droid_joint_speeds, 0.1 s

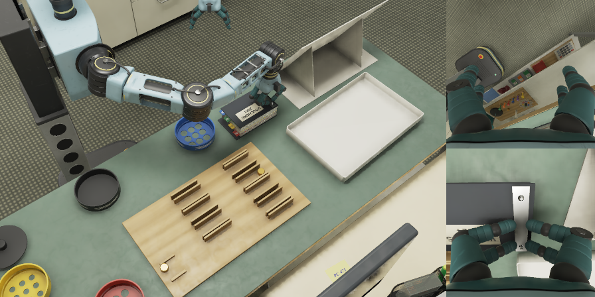R joints 75 46 -73 65 78 -91 9, 576 -356 54, 0 -1 -100, 99 13 0, 12, tips 19 -13 109, 19 15 109, -19 14 109, -19 -13 109. L joints 80 9 -71 59 -108 100 18, 570 49 106, 0 1 -100, 88 -48 0, 112, tips 19 72 127, 19 -72 127, -19 -72 127, -19 73 127. Torso joints 632. Base. Camera -91 -1235 1297, 28 51 -81, 87 -49 0

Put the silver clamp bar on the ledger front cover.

[0.12, 0.00, 0.04, 0.04, 0.02, -0.15, 0.03, 0.74, 0.000, -0.059, 0.001, 0.000, 0.049, 0.000, 0.000, 0.048, 0.000, 0.000, -0.059, 0.001, 0.00, 0.00, 0.00, 0.00, 0.00, 0.00, 0.00, 0.00, 0.000, 0.000, 0.000, 0.000, 0.000, 0.000, 0.000, 0.000, 0.000, 0.000, 0.000, 0.000, 0.000, 0.000, 0.000, 0.00]
